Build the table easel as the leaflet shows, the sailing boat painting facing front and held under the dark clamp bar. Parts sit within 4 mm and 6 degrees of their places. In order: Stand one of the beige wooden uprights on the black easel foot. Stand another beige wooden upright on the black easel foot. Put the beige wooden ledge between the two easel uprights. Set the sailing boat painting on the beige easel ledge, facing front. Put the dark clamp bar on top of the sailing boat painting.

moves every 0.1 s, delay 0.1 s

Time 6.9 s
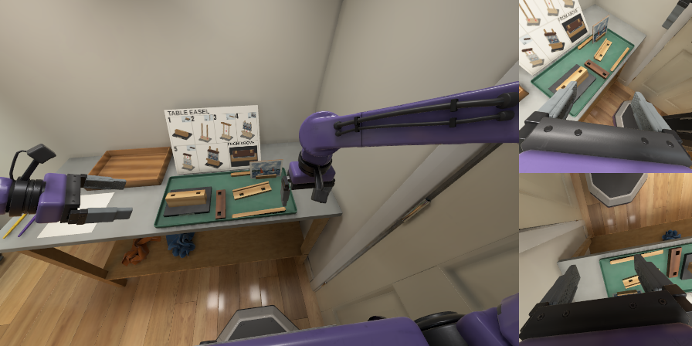C547 R528601319500600500400500490094e575507261 L417587312563565543557499418094e365592217

hold
B500500504
B500500513
B500500526
L499500499 B500500540
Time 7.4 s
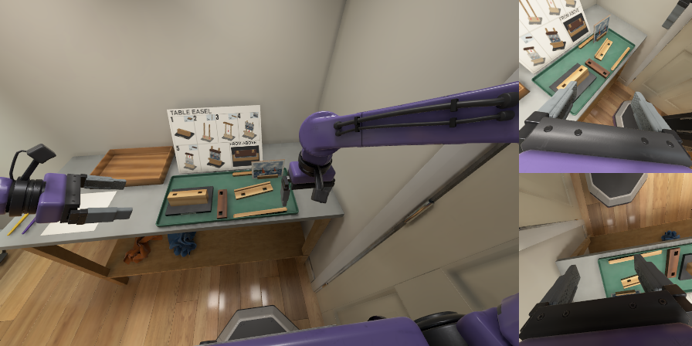C547 R528601319500600500400500490094e575507261 L417587312563565543557499418094e365592217

B500500553
R498500500 B500500563
L499500499 B500500571
L499500499 B500500577
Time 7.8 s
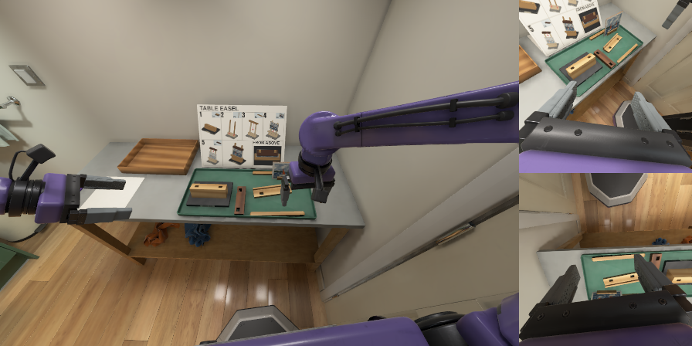C547 R528601319500600500400500490094e575507261 L417587312563565543557499418094e366592217

B500500581
B500500582
B500500581
B500500578
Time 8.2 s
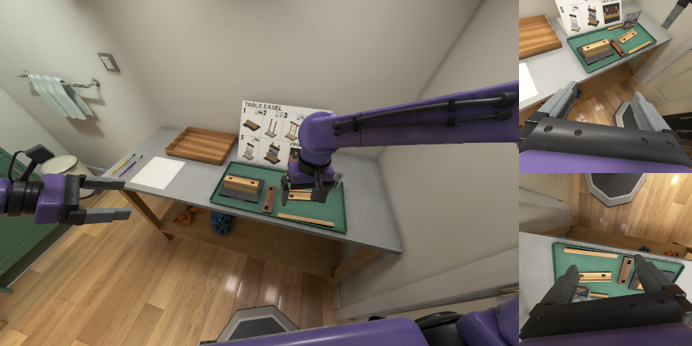C547 R528601319500600500400500490094e575507261 L416587312563565543557499418094e366592217

B500500572
B500500564
B500500554
B500500542
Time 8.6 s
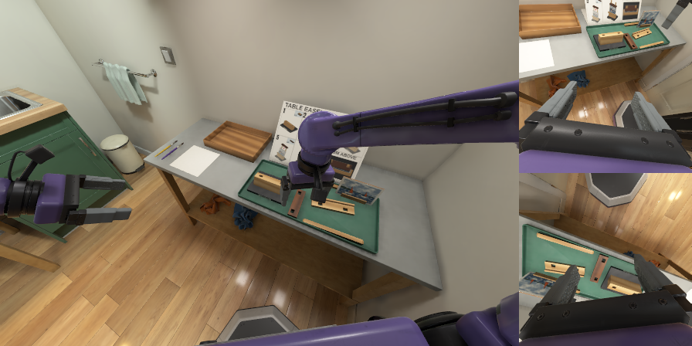C547 R528601319500600500400500490094e575507261 L416587312563565543557499418094e366592217

R501500500 B500500529
L502500501 B500500516
R502500500
hold
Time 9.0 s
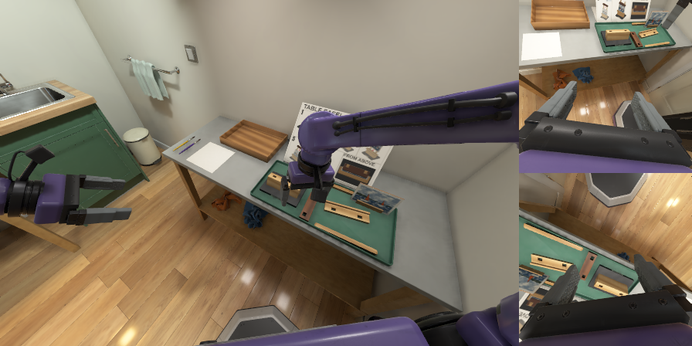C547 R528601319500600500400500490094e575507261 L417587312563565543557499418094e366592217

hold
hold
hold
R506503505499494497460
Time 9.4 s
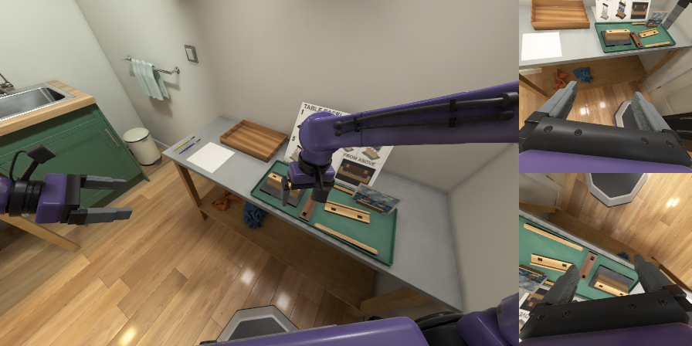C547 R528601319500600500400500490094e575507261 L417587312563565543557499418094e366592217

R513506510498488493460
R522511519497479488460
R529515525497472484460
R533517529496467481472
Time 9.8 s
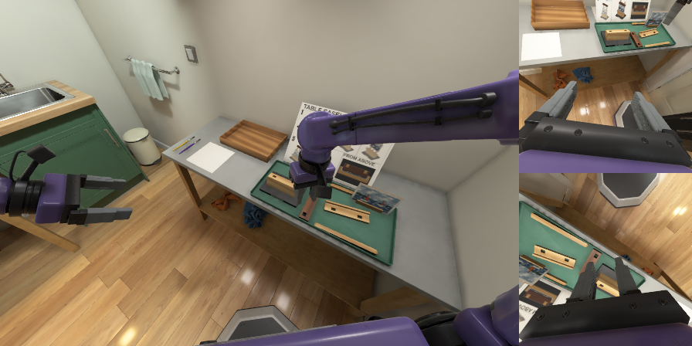C547 R533604323510600498404509473014e574509266 L417587312563565543557499418094e365592217

R536518531496464479500
R537517533496463479500e491513530
R537517534496463479500e493514528
R537517535496463479500e495515526
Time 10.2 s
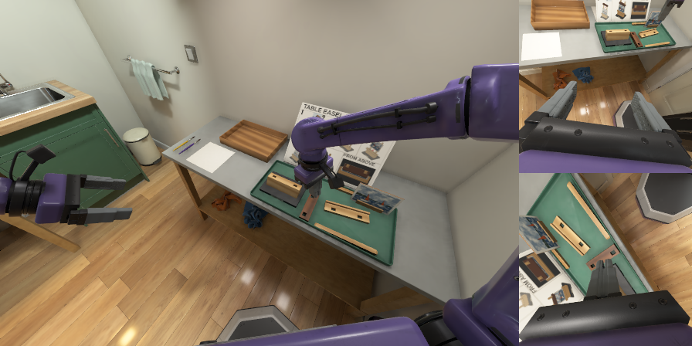C547 R544609332531595501425525439002e571512276 L417587312563565543557499418094e366592217

R536517535496463479500e495515524
R536517535496463478500e496514522
R535516535496463478500e498514521
R535516536497463478500e501514519
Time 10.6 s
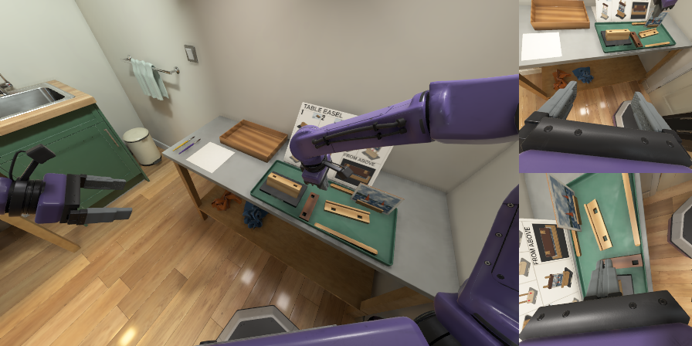C547 R555614343549586512460534415002e570517283 L417587312563565543557499418094e366592217

R534516536497463479500
R534516537496463479500
R533516537496462479500
R532516537496462479500e512517514
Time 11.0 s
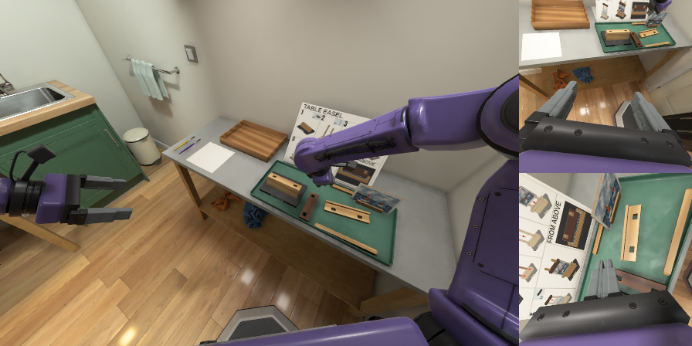C547 R566619354559575529503534406002e571522288 L417587312563565543557499418094e366592217

R531516537496462479500e515517513
R531516536496462479500e518518512
R531517536496463479500e519518510
R530517536496462479500e521518509
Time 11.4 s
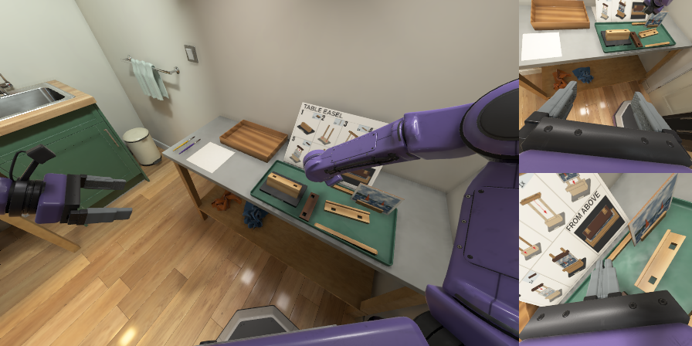C547 R576624365559564549545524414002e576527292 L417587312563565543557499418094e366592217

R529518536496463479500e521519508
R527522534496464480500e521522509
R525527531497467482500
R518530522498475487500
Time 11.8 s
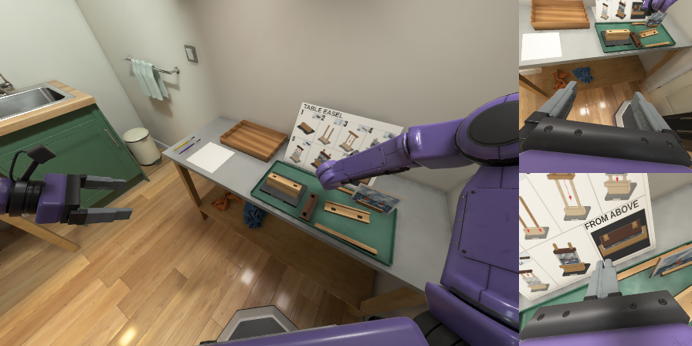C547 R585630376550555567577507437002e582533295 L417587312563565543557499418094e366592217

R511531513498484492500
R505523506499492496500
hold
hold
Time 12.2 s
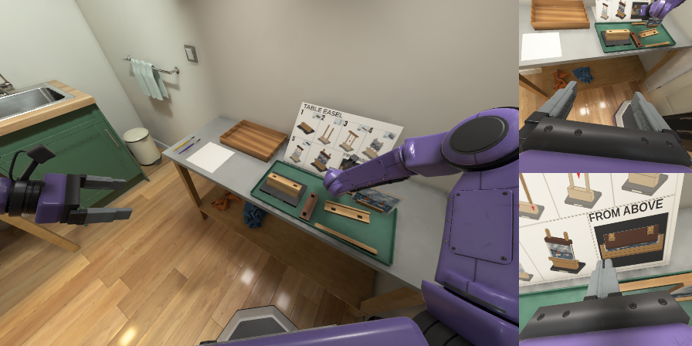C547 R587638379544553572585500448002e584539298 L417587312563565543557499418094e365592217

hold
hold
R499508499
R498517498
R497524498
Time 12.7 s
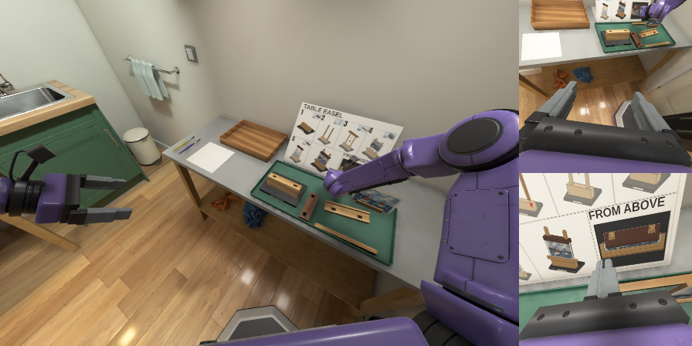C547 R587640379544553572585500448002e584540299 L417587312563565543557499418094e365592217

R497527498501499500500e501521511
R497524499
R498520499
R499516499500500501500
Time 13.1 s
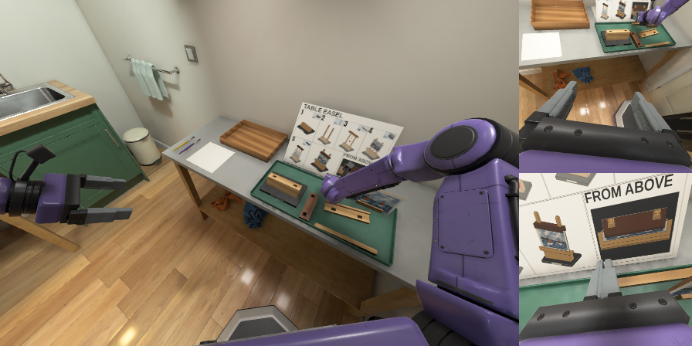C547 R587647379544552573586500449002e583546302 L417587312563565543557499418094e366592217

R499513499
R498509496
R496507493
R495505491
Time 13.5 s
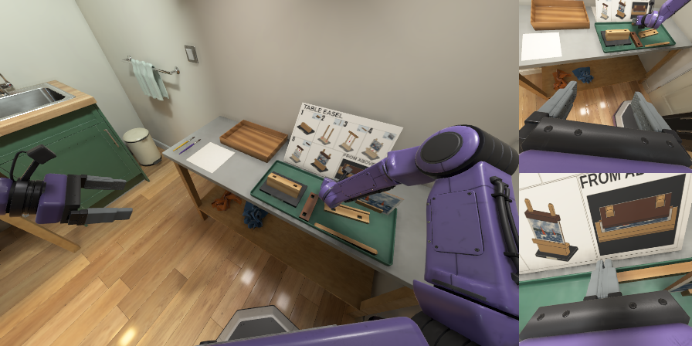C547 R586651379544552573586501448002e583549304 L417587312563565543557499418094e366592217

R493504488
R493504487
R494503487
R497497490499505501500
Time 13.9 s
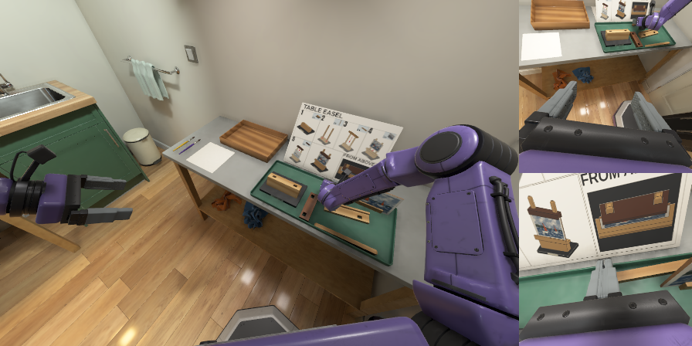C547 R585651376544552574586501449002e583548303 L417588312563565543557499418094e366592217

R502490493499511501500
R507486495499521501500e488493501
R511485495499530501500e483496504
R513488493499537501500e478503508
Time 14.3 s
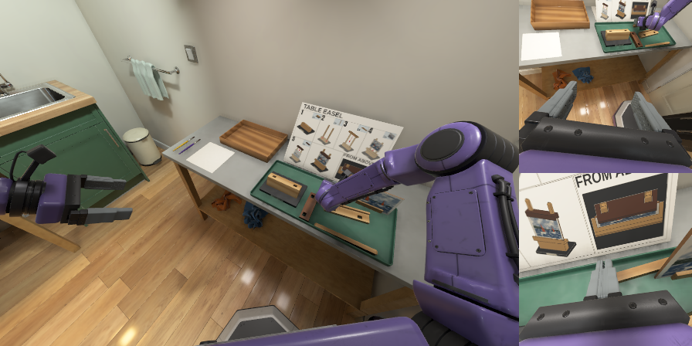C547 R585648373552552567579501438002e580546303 L417587312563565543557499418094e365592217

R514492491499541501523e476507510
R513494490499542501500e476512511
R512495489499543502500e478516511
R510496488499543502500e480520511
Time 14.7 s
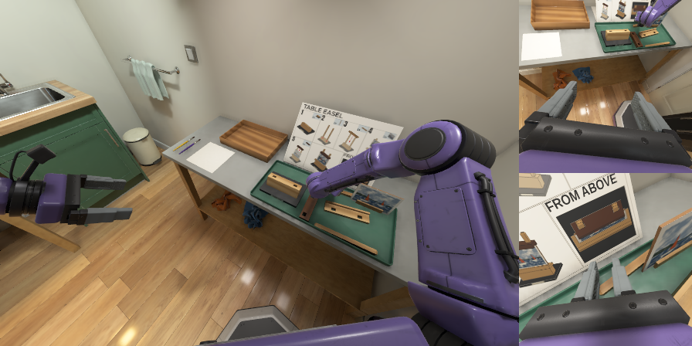C547 R590645371574553541547502412025e573549306 L417587312563565543557499418094e366592217

R509496488499543502500e481523511
R508497488499542502500e483526511
R507498489499542502500e484531511
R506498489499540501500e488534509
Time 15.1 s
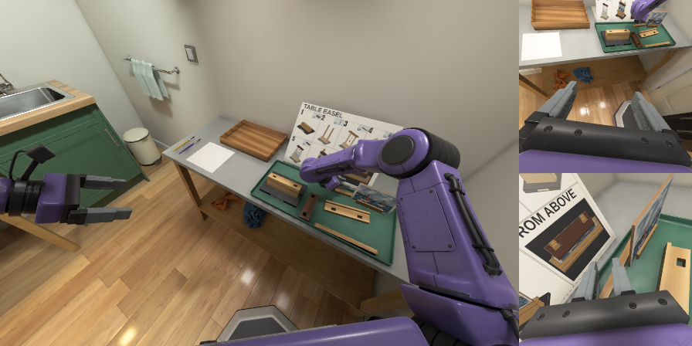C547 R593644367583555504504501400025e568556310 L417587312563565543557499418094e366592217

R505498490499537501500e488535508
R504498492499530501500e492532506
R503499494500523501500
R502499496500515501500
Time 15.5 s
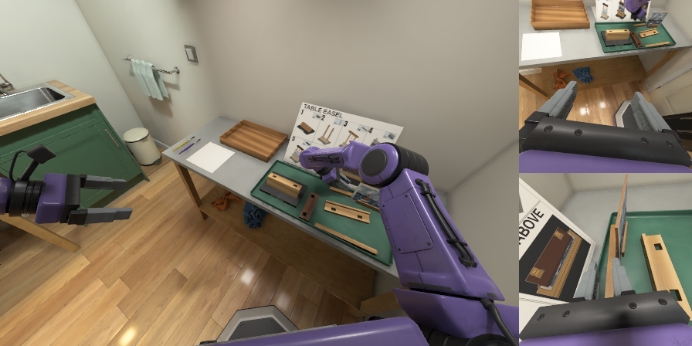C547 R594643365578556473467500406025e565566312 L417587312563565543557499418094e366592217

hold
hold
hold
hold
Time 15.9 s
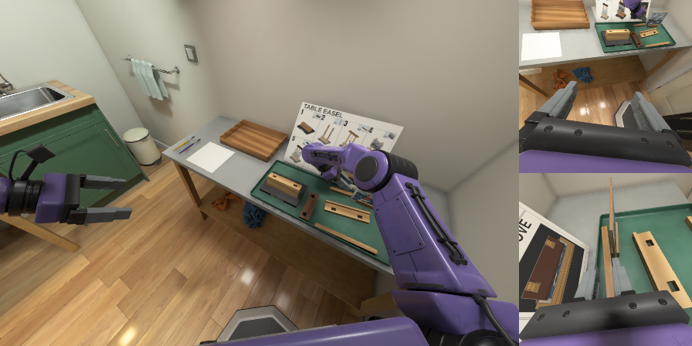C547 R595643364575557465458500409025e565568312 L417587312563565543557499418094e365592217

hold
R500508500500501499500
R500515500499502499500
R500520500
R500521500
